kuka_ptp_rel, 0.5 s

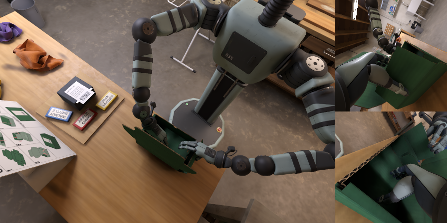R joints 94 23 49 78 15 -28 -117, 513 -60 14, 8 2 -100, -10 99 1, 73, tips 11 -4 104, 17 82 106, 3 82 105, -11 83 102. L joints 82 56 71 105 4 -17 -126, 491 90 108, 32 -43 -84, -8 87 -48, 81, tips 13 11 103, 18 -89 104, 3 -89 105, -10 -90 102. Torso joints 764. Base. Camera 726 71 805, -40 -22 -89, -65 75 11

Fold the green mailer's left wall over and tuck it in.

R: PTP_REL {A1 -0.42, A2 -0.14, A3 -0.07, A4 -0.27, A5 -0.20, A6 0.16, A7 -0.15}
R: GRIP(73.4)
L: PTP_REL {A1 0.78, A2 -7.99, A3 2.53, A4 -0.62, A5 4.39, A6 8.06, A7 4.09}
L: GRIP(73.0)
SET_torso({t1 3.4})
